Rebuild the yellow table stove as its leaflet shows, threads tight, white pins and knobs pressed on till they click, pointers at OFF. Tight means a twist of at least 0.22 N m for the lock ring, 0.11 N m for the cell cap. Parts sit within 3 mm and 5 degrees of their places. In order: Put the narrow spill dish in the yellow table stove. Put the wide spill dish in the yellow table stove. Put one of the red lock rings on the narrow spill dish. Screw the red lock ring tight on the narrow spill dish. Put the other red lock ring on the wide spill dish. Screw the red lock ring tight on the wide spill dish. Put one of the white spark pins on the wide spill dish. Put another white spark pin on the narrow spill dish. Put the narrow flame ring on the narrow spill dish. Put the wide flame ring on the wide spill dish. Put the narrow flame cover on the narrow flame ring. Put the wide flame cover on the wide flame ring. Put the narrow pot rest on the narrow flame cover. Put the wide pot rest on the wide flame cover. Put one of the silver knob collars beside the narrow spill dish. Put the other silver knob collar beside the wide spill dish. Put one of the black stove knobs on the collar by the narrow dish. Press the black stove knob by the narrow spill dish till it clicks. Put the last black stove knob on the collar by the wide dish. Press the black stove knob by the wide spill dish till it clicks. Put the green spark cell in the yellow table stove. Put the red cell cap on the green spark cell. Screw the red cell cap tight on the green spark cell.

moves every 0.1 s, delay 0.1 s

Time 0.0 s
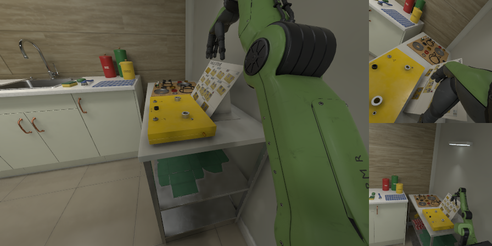C530 R526501380500600500477500597096t515488623i521606624m504606625r487607622e537501304 E487530

hold
R500499500
R500497500e500497500
R500493500e500493500
R500489500e500489500
R499486500e500486500
R500483500e500483500
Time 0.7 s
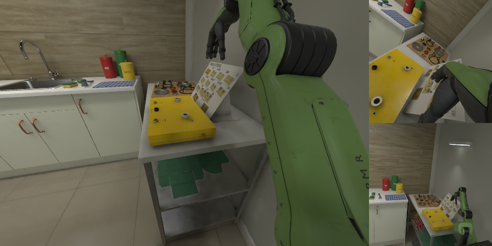C530 R527501380500600500477500597096t515488623i521606624m504606625r487607622e537501304 E487530

R500480500e500480500
R500476500e500477499
R499473500e500475498
R499471500e500474497
R500473501e500475498
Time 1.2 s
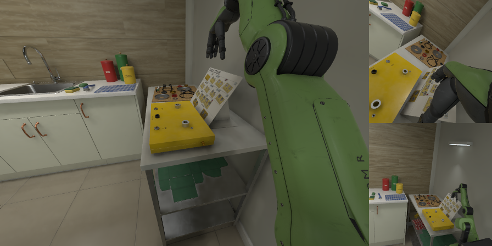C530 R527501380500600500477499597096t515488623i521606624m504606625r487607622e537501303 E487530

R500475501e500476499
R500475501e500477500
R500474501e500476499
R500475501e500476500
R500476501e500477500
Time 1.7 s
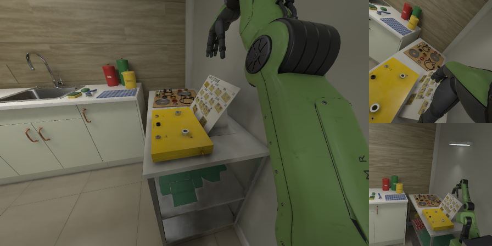C530 R527500380500600501477499597096t515488623i521606624m504606625r487607622e537500303 E487530

R500476501e500477500
R500475501e500476500
R499475501e500476499
R499474501e500476499
R500474501e500476499
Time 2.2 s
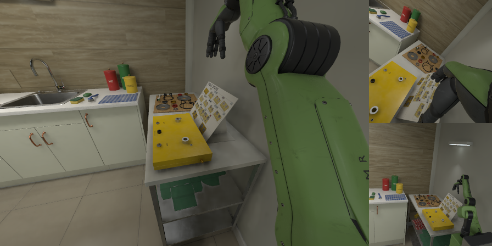C530 R527500380500600501477499597096t515488623i521606624m504606625r487607622e537500303 E487530

R500474501e500476500
R500474501e500476499
R500476501e500477500
R500476501e500477500
R500475501e500477500
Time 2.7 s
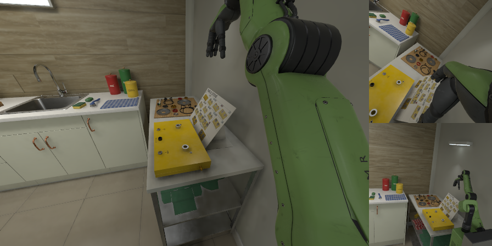C530 R527500380500600501477499597096t515488623i521606624m504606625r487607622e537500303 E487530

R500474501e500476499
R499474501e500476499
R499475501e500476499
R499475501e500477500
R500476501e500477500
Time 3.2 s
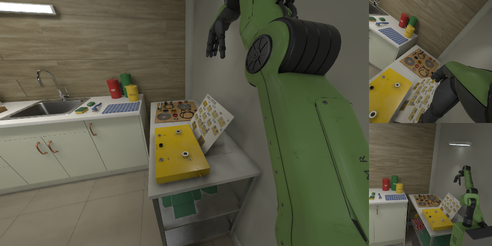C530 R526500380500600501477499597096t515488623i521606624m504606625r487607622e537499303 E487530

R500474501e500476499
R500475501e500476499
R500475501e500476500
R500476501e500477500
R500474501e500476499
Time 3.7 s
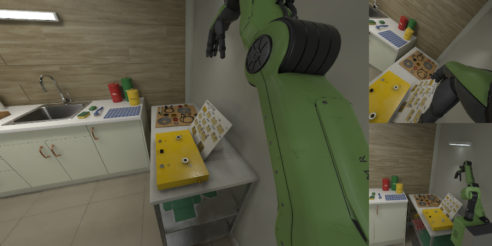C530 R526500380500600501477499597096t515488623i521606624m504606625r487607622e537499303 E487530

R500474501e500476499
R500475501e500477500
R500476501e500477500
R500476501e500477500
R499477501e500477500
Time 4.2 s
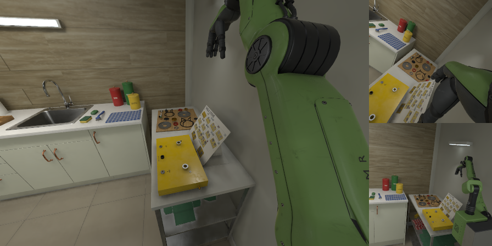C530 R527500380500600501477499597096t515488623i521606624m504606625r487607622e537500303 E487530

R499479501e499479502
R499483501e499483502
R500487500e500487501
R500491500e500491500
hold
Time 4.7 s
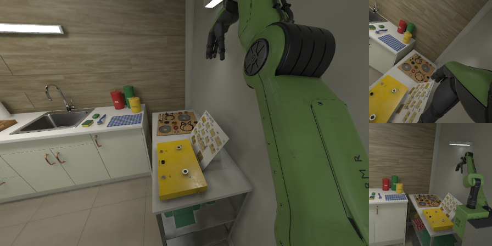C530 R526501380500600500477500597096t515488623i521606624m504606625r487607622e537501304 E487530

R500497499
R500499499
hold
hold
E504504
E520523
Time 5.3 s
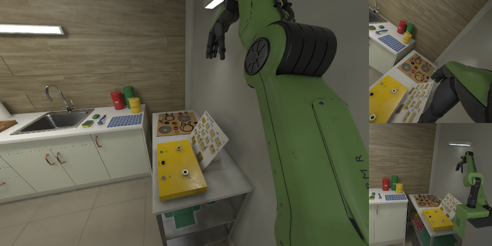C530 R527501380500600500477500597096t515488623i521606624m504606625r487607622e537501304 E487530

E544549
E562570
E562570
E543549
hold
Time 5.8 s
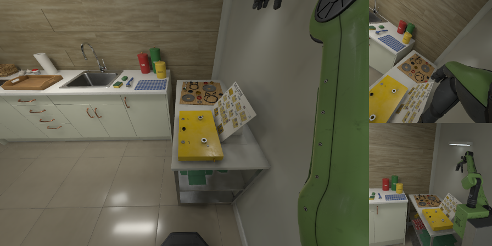C545 R562495372500600500500500600096t515488623i521606624m504606625r487607622e554495295 E500545

hold
hold
hold
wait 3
B501500504
B502500512
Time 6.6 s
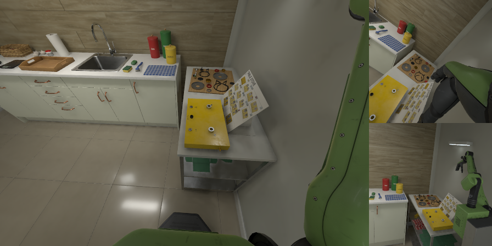C549 R569493370500600500505500600096t515488623i521606624m504606625r487607622e558493293 E503548

B504500521
R498500502 B505500530
B507500537
B509500545
R498500501 B510500551
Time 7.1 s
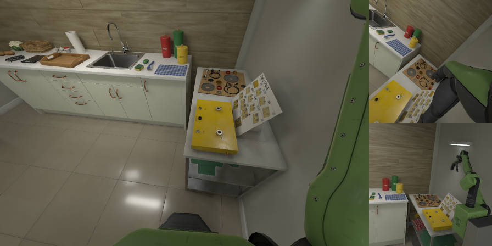C549 R569493370500600500505500600096t515488623i521606624m504606625r487607622e559493292 E503548

B511501558
B512501564
B513501570
B514501574
B515501578
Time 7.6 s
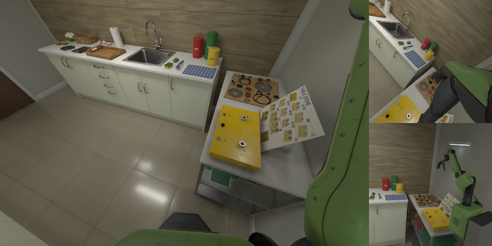C549 R569494370500600500505500600096t515488623i521606624m504606625r487607622e559493291 E503548

R498500500 B516501581
B516501585
B517501587
B517501588
R499499500 B517502589
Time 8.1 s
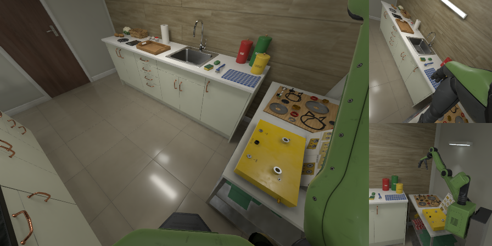C549 R568494370500600500505500600096t515488623i521606624m504606625r487607622e559493290 E503548

B516502588
B516502586
B516501583
B516501581
B515501578
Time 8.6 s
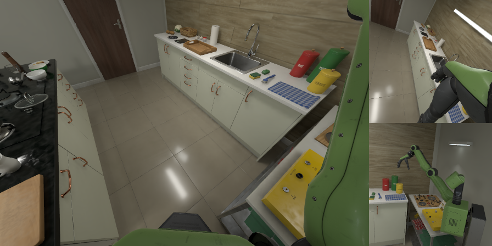C549 R568494370500600500505500600096t515488623i521606624m504606625r487607622e559493291 E503548

B514501574
B513501568
R500499498 B512501562
B511501555
B509501549
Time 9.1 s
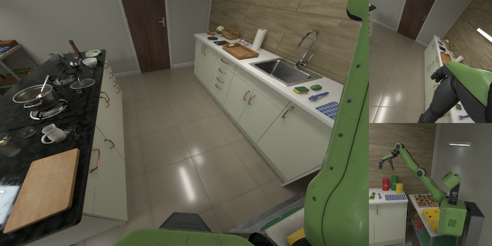C549 R568494370500600500505500600096t515488623i521606624m504606625r487607622e559493291 E503548

R501499499 B508501542
R501499499 B506501535
R501499499 B505501526
B503501518
R502499498 B502501510
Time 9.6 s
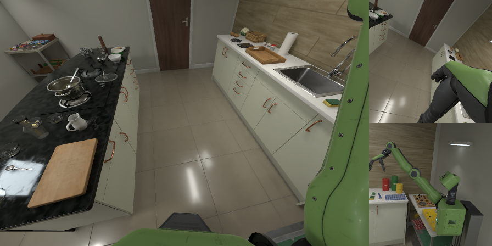C549 R569494370500600500505500600096t515488623i521606624m504606625r487607622e558494293 E503548

B505501503
B517501500
B532500498
B543500495
B542500495
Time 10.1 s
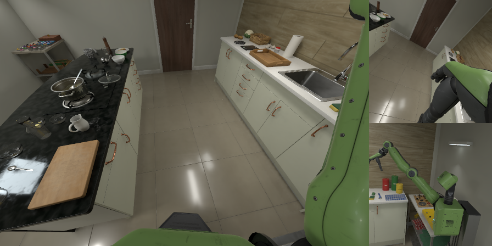C549 R569493370500600501505499600096t515488623i521606624m504606625r487607622e558493293 E503548

B531500497
B514500497
B505500494
B505500490
B512500482
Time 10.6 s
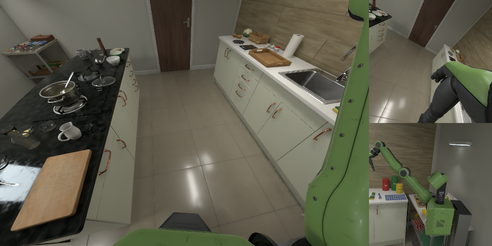C549 R569493370500600500505500600096t515488623i521606624m504606625r487607622e557494294 E503548

B517500473
R502505510 B523499463
R503502503 B527499455
B531499448
B534498441
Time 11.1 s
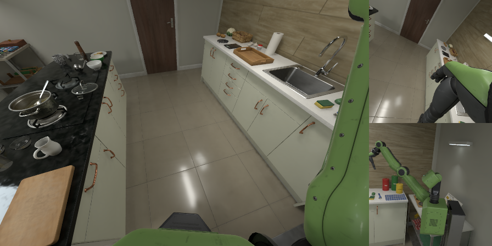C549 R569494370500600500505500600096t515488623i521606624m504606625r487607622e557494292 E503548

B539497432
R501502503 B542497428
R502502503 B545497425
B548496421
B551496416
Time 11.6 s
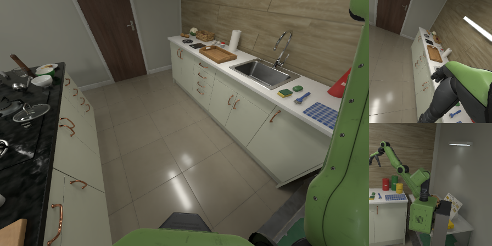C549 R570494370500600500505500600096t515488623i521606624m504606625r487607622e556494292 E503548

B552495414
R501500500 B553495413
B554495412
B554495413
R501500500 B553495413
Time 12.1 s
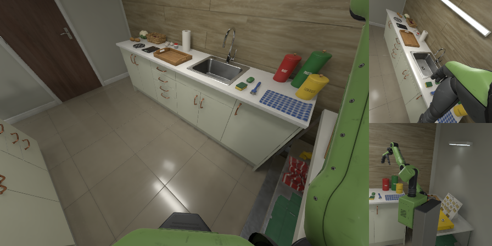C549 R570493370500600500505500600096t515488623i521606624m504606625r487607622e556493292 E503548

B553495415
B552495417
B551495420
B549496423
B546496428
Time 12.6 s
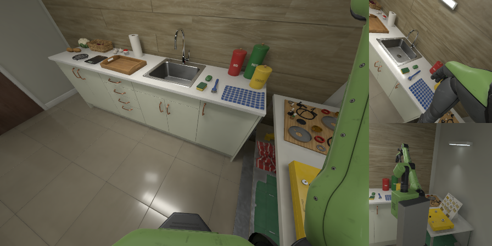C549 R570493370500600500505500600096t515488623i521606624m504606625r487607622e556493292 E503548

B543496432
B539497437
R500499499 B535497444
B532497449
R498499499 B528498457
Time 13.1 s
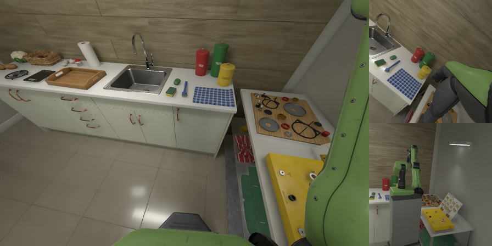C549 R570494370500600500505500600096t515488623i521606624m504606625r487607622e556493292 E503548

B523498466
B518498473
B514499478
R499499498 B509499487
R498499499 B504499493
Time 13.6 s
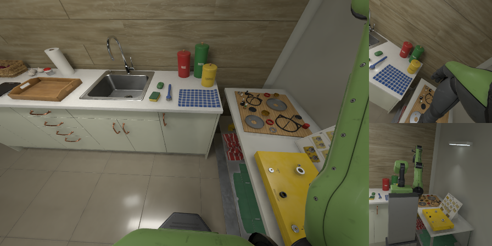C549 R569494370500600500505500600096t515488623i521606624m504606625r487607622e558493293 E503548

B506499498
B516499498
B530499500
B543499505
B553500509
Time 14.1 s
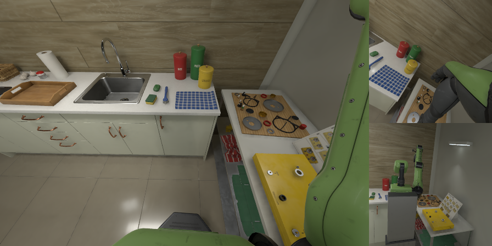C548 R569492370500600501505499600096t515488623i521606624m504606625r487607622e558494295 E503548

B560500510
B565501510
B567501508
R500500500 B566501507
B562501506
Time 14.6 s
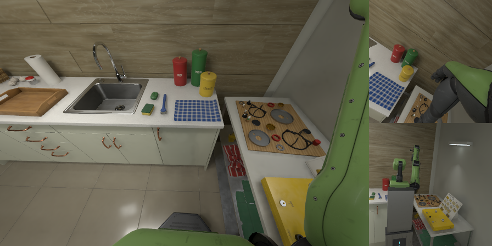C549 R569493370500600500505500600096t515488623i521606624m504606625r487607622e558493290 E503548

B555502506
B546502505
B534501502
B521501500
hold
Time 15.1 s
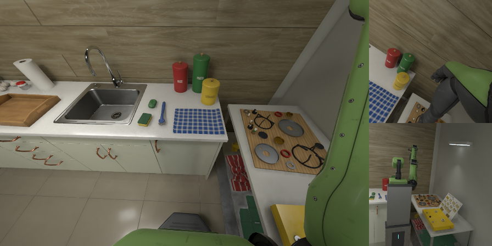C549 R569494370500600500505500600096t515488623i521606624m504606625r487607622e558493291 E503548

hold
hold
hold
hold
hold
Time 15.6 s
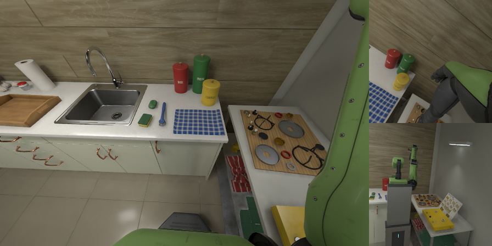C549 R569493370500600500505500600096t515488623i521606624m504606625r487607622e558493294 E503548

hold
hold
hold
hold
B500500500
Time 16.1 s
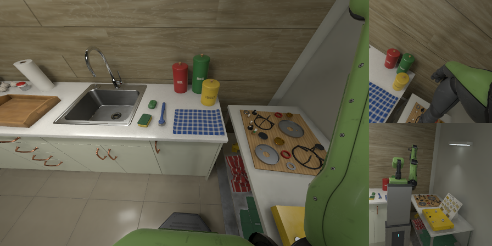C549 R569493370500600500505500600096t515488623i521606624m504606625r487607622e558493293 E503548

R500497501e500497500
R500489500e500489500
R500481499e500481500
R499477499e500477500
R499479500e500479500
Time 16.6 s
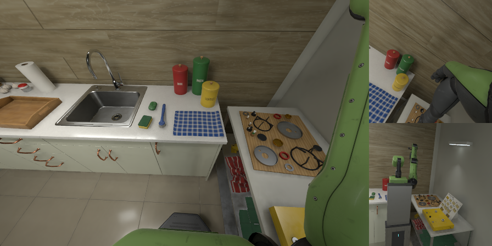C549 R569493370500600500505500600096t515488623i521606624m504606625r487607622e558494293 E503548

R500486501e500486500
hold
hold
hold
hold
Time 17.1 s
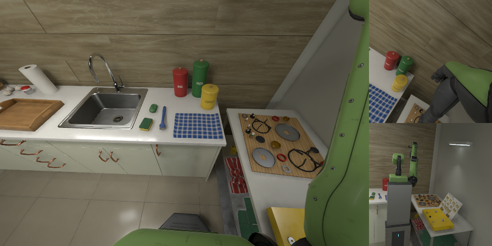C549 R569494370500600500505500600096t515488623i521606624m504606625r487607622e558493293 E503548

hold
R492516513499501499500
R484535526498501498500
R479549534497500498500
R478551532
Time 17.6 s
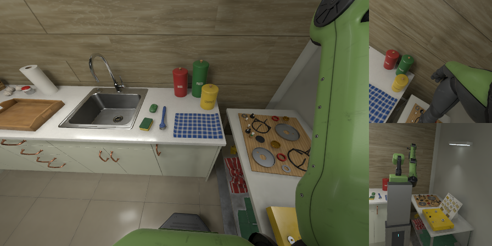C549 R565502377502600499506501600096t515488623i521606624m504606625r487607622e556501301 E503548

R477550523498500499500
R478549516
R477549512499499500500
R477552510
R475554507499499501500
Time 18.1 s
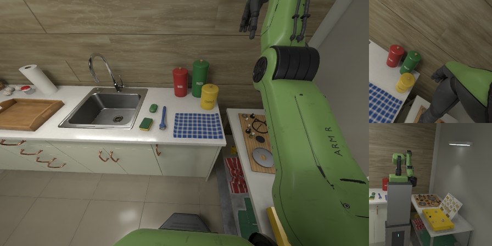C549 R554528387503600496505504600096t515488623i521606624m504606625r487607622e550528314 E503548

R476555503499499501500
R476554498500498502500
R476552493500499503500
R476551488500499503500
R477552485500499504500
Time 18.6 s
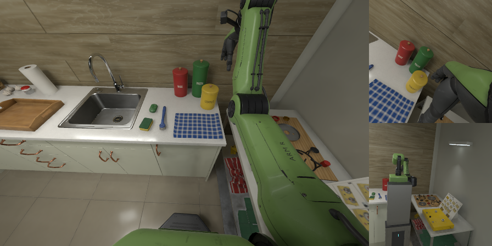C549 R542556386499600496503504600096t515488623i521606624m504606625r487607622e544558316 E503548

R478551482500499504500
R478549478500500505500
R479546474501500506500
R480545470501500506500
R482543466501501506500
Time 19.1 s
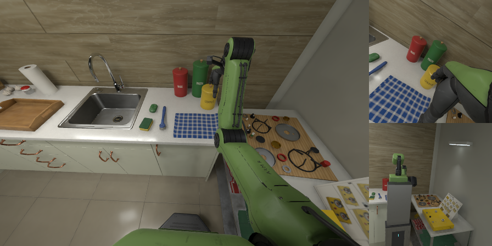C549 R532579376492600498502502600096t515488623i521606624m504606625r487607622e537587308 E503548

R483541462501501507500
R484538459501502508500
R486534458501503508500
R490525464500502506500
R493516474500501504500
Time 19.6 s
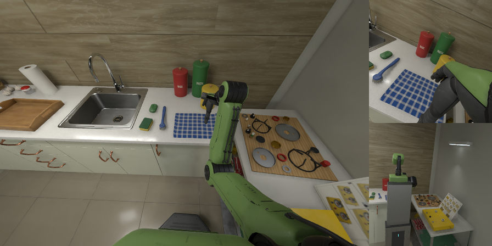C549 R523600357479598502505499600096t515488623i521606624m504606625r487607622e530611289 E503548

R496508487500501502500
hold
hold
hold
hold
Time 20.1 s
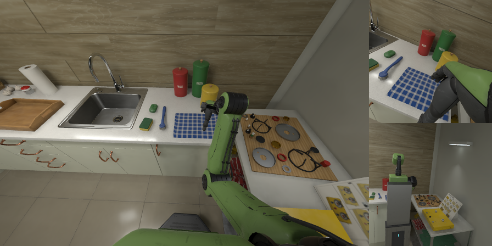C549 R521604350475597502507499600096t515488623i521606624m504606625r487607622e528617283 E503548

hold
R500500500500500500500
R499500500
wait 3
E491500
E469499
E441499
E422498
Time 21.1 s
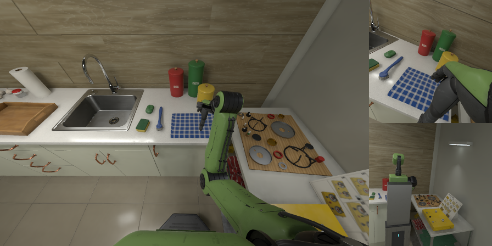C549 R514604351475597501500499600096t515488623i521606624m504606625r487607622e524617284 E500548

E423498
E446499
hold
hold
hold
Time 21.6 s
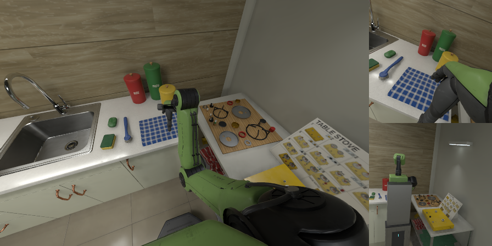C548 R476604350476597493470499595096t515488623i521606624m504606625r487607622e506617289 E482548

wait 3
B500500499
B501500493
B501500486
B501500484
B502500491
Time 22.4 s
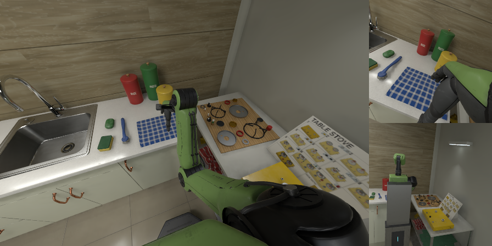C548 R476604350476597493470499595096t515488623i521606624m504606625r487607622e506617289 E482548

B511500498
B524500501
B538500500
B550500500
B559500500
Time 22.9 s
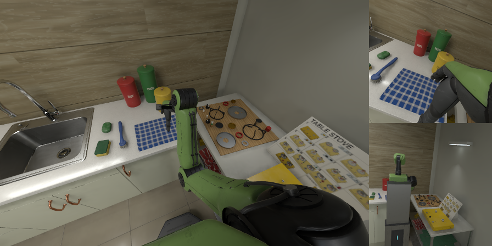C548 R475604350476597494470499595096t515488623i521606624m504606625r487607622e505617293 E482548

B564500500
B564500500
B561500500
B556500500
B546500500
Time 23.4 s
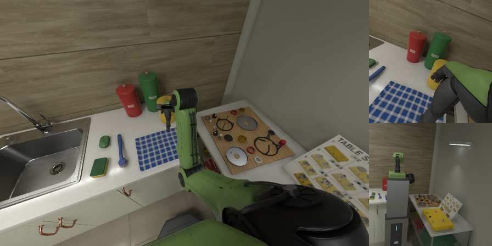C548 R476604350476597493470499595096t515488623i521606624m504606625r487607622e505617292 E482548

B534500500
R501498497 B519500500
B507500498
B502500490
B504500477
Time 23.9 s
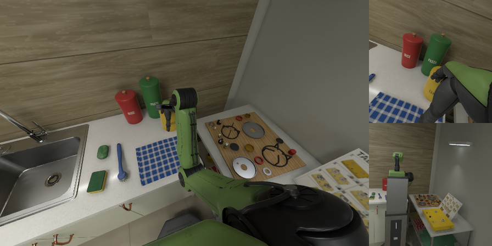C549 R476604349476597493470500595096t515488623i521606624m504606625r487607622e506616289 E482548

B508500463
R501502504 B510500451
B512499441
B514499432
B516499426
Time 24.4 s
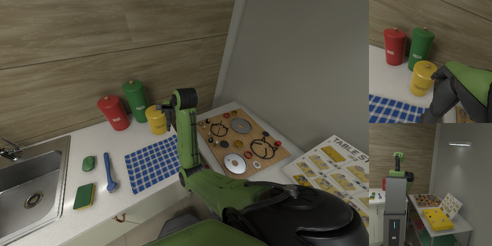C548 R476604350476597493470500595096t515488623i521606624m504606625r487607622e508617290 E482548

B517499421
B517499419
B517499419
B516499422
B515499427
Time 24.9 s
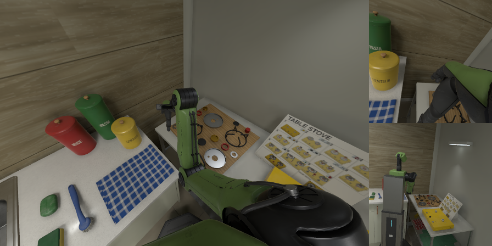C548 R476604350476597493470499595096t515488623i521606624m504606625r487607622e506617289 E482548

B513499435
B512499444
B510499455
B507499467
B504500480
